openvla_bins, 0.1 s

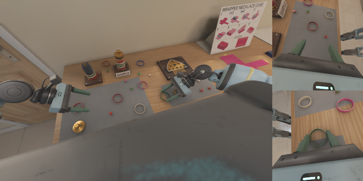R 175 28 538, -68 54 49, -29 -82 50, 58. L -233 52 430, 69 24 68, 20 84 -51, 78. Base. Camera 1329, 0 -53 -85

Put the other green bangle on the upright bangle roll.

128 128 127 128 128 128 120 128 128 128 128 128 128 180 128 128 128
